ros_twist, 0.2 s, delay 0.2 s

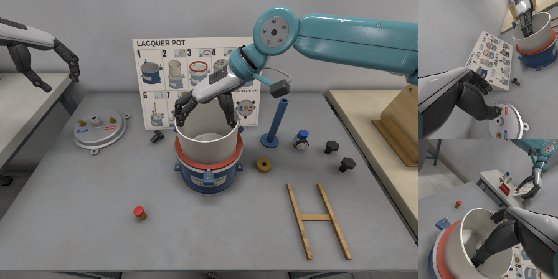R 495 -2 964, 0 2 -100, 0 100 2, 96, tips 16 -8 123, 21 115 119, 4 117 119. L 562 343 1034, 0 0 -100, -70 71 0, 43, tips 15 -18 125, 21 -76 126, 4 -76 125. Base. Head 0 50. Camera 177 0 1282, 64 0 -77, 0 -100 0

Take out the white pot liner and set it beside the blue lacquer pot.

right_twist: {linear: {x: -0.003, y: 0.001, z: 0.096}, angular: {x: 0.00, y: 0.00, z: 0.00}}
right_gripper: {position: 0.096}
right_thumb: {thumb_x: -0.007, thumb_y: 0.000, thumb_z: 0.000}
right_index: {index_x: 0.000, index_y: 0.000, index_z: 0.000}
right_middle: {middle_x: -0.001, middle_y: -0.002, middle_z: 0.006}
left_twist: {linear: {x: 0.000, y: 0.000, z: 0.000}, angular: {x: 0.00, y: 0.00, z: 0.00}}
left_gripper: {position: 0.043}
left_thumb: {thumb_x: 0.000, thumb_y: 0.000, thumb_z: 0.000}
left_index: {index_x: 0.000, index_y: 0.000, index_z: 0.000}
left_middle: {middle_x: 0.000, middle_y: 0.000, middle_z: 0.000}
cmd_vel: {linear: {x: 0.000, y: 0.000}, angular: {z: 0.00}}
head: {pan: 0.00, tilt: 0.00}
